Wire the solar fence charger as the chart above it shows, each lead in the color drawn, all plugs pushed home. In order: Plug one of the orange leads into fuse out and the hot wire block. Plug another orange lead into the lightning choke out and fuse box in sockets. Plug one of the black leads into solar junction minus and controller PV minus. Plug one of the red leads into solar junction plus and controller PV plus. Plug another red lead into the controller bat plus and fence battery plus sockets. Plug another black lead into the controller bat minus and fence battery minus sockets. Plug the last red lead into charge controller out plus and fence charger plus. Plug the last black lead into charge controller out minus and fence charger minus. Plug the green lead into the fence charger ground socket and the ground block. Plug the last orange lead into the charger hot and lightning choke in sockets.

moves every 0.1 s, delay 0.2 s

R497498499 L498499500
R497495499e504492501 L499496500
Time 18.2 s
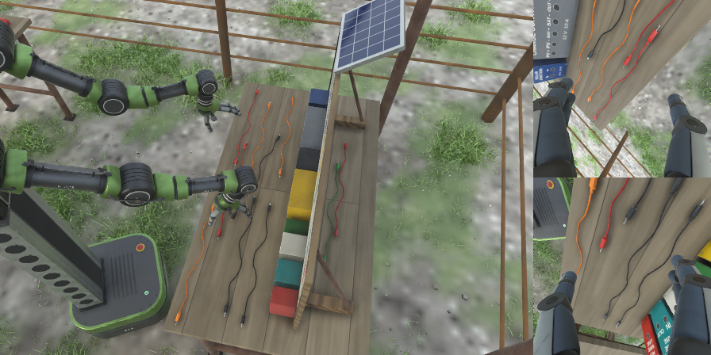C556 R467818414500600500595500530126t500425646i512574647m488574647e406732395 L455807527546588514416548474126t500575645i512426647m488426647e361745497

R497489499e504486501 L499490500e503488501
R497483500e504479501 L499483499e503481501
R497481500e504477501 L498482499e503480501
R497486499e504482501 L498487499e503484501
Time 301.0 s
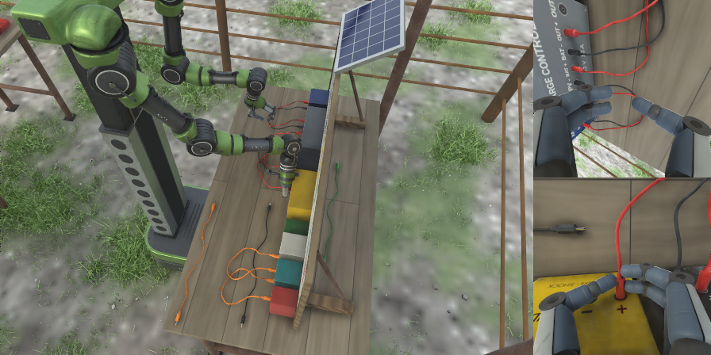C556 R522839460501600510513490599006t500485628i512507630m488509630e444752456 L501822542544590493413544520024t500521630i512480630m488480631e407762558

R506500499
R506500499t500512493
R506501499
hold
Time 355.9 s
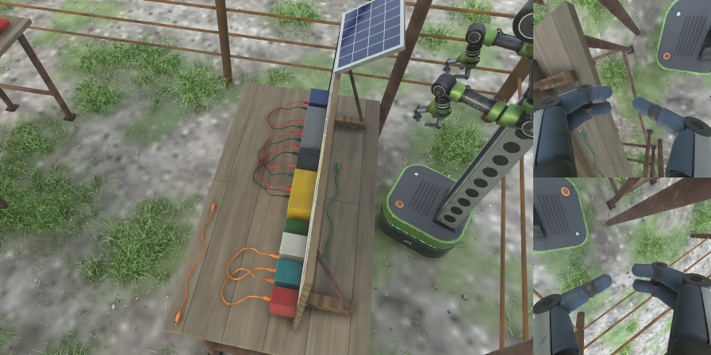C556 R728819615468593516424464554025t500479629i512520630m488520630e809752575 L674819536474593525577536447025t500522629i512480631m488479630e739752476

hold
hold
hold
B500504502
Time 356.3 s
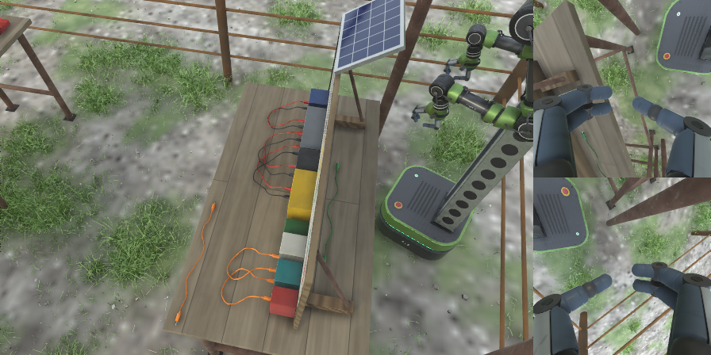C556 R728819613468593517425464556025t500479629i512520630m488520630e808752573 L673819536474593525576536446025t500522629i512480631m488479630e738752475

B501511506
B502520511
B503528516
B504536520
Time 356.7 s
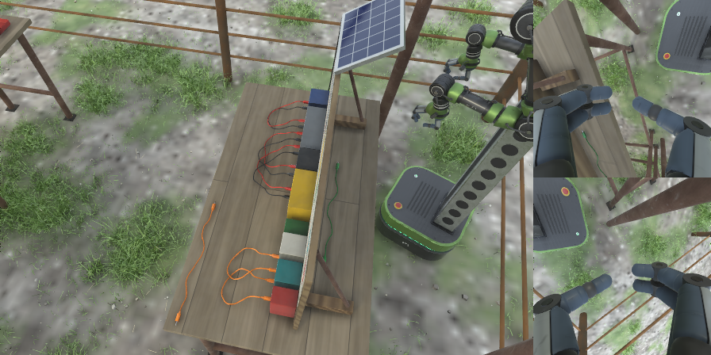C556 R727819612467593516424464555025t500479629i512520630m488520630e805752571 L672819534474593525577536447025t500522629i512480631m488479630e736752471

B504544524
B504550527
B505555531
B505559534
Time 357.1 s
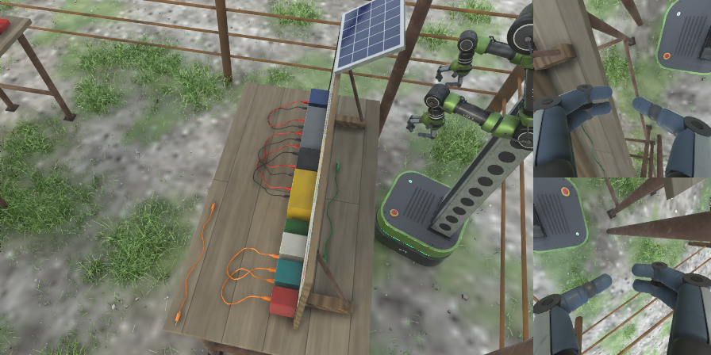C556 R710819597467593514421464550025t500479629i512520630m488520630e791752560 L661819516472593523580536452025t500522629i512480631m488479630e729752456

B505563535
B505565536
B506567538
B505567538
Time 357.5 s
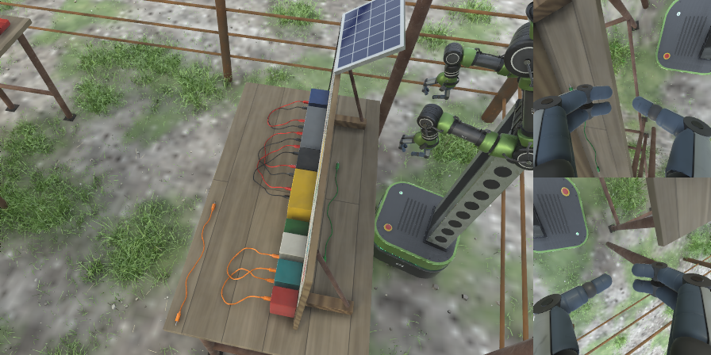C556 R685819569465593510416464540025t500479629i512520630m488520630e771752544 L646819482470593520585536461025t500522629i512480631m488479630e721752434

B505566537
B505564535
B505561534
B505556532
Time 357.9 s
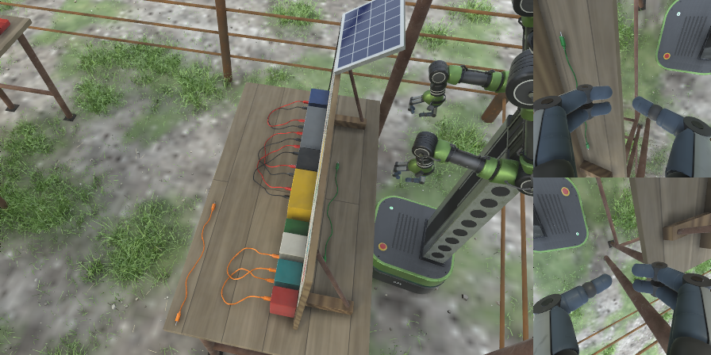C556 R666819542465593507412464532025t500479629i512520630m488520630e752752524 L635819452468593517589536470025t500522629i512480631m488479630e715752409

B505550529
B504544525
B503538521
B503530517
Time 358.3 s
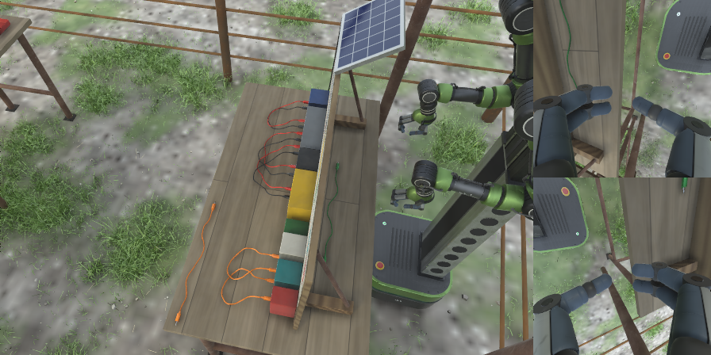C556 R650819513464593504409464523025t500479629i512520630m488520630e739752507 L628819421467593514591536479025t500522629i512480631m488479630e712752389

B503522512
B502513507
hold
hold
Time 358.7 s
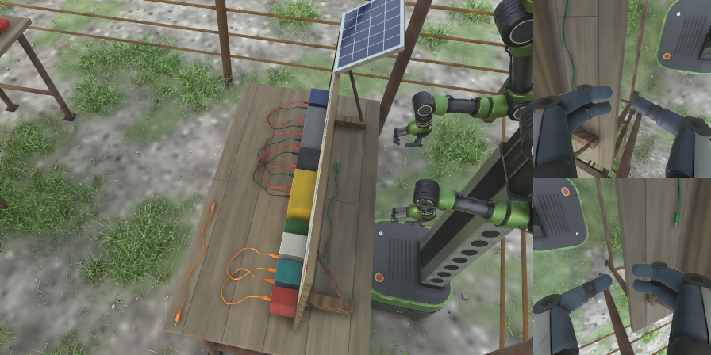C556 R644819502464593502409464519025t500479629i512520630m488520630e734752498 L626819408466593513592536483025t500522629i512480631m488479630e711752380

hold
hold
hold
hold
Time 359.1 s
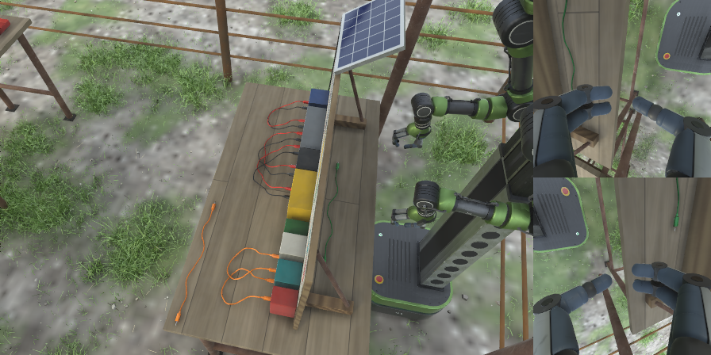C556 R645819503464593502409464519025t500479629i512520630m488520630e734752499 L626819409466593512592536483025t500522629i512480631m488479630e711752380

R482505498500500499500 L481506492
R465511499501500498500 L462511486499500500500
R452515499501500497500 L447515482498500501500
R448516500501500497500 L443516482
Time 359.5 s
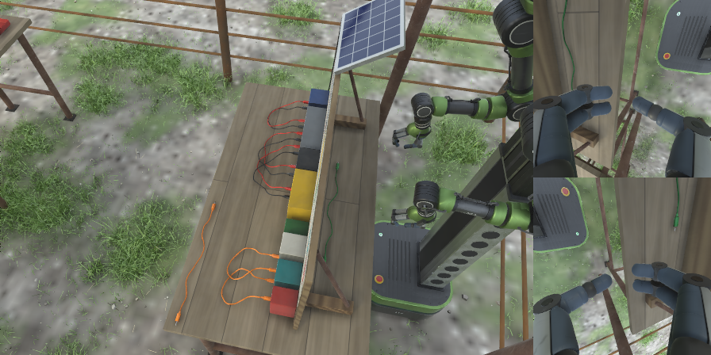C556 R642820502464593502408465519025t500479629i512520630m488520630e729755499 L623820408466593513592536483025t500522629i512480631m488479630e707754384

R448516499500500497500 L443516481498499501500
R448515498500501497500 L445515479498499500500
R450515497500501497500 L446515479498499499500
R450514497501500497500 L446515479497500498500
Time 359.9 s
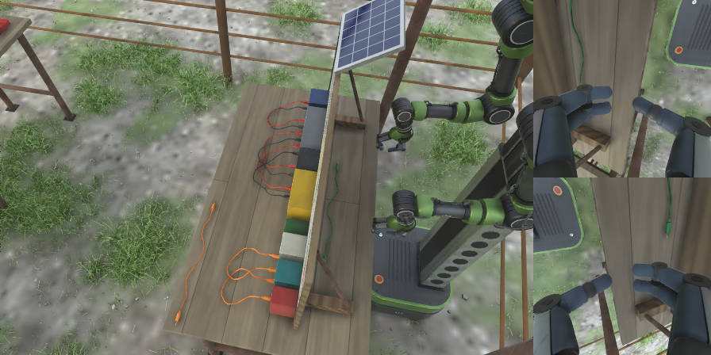C556 R622827501468595503407468519025t500479629i512520630m488520630e709761501 L601827400465593510592536482025t500522629i512480631m488479630e691761392

R450515498501500497500 L446515480497500497500
R450515499501500497500 L445515480497500496500
R450515499501500497500 L445515481498499495500
R452514499501500497500 L447514481498499495500
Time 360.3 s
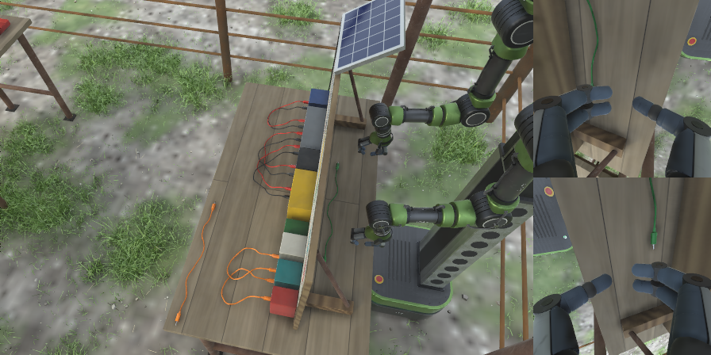C556 R604832500472596504406472519025t500479629i512520630m488520630e689764502 L582833392469595508593532481025t500522629i512480631m488479630e669764394

R459512499 L455511483498499496500
R469509499500500499500 L466508487498500497500
R482505499500500499500 L480504492
R491502499 L491502496
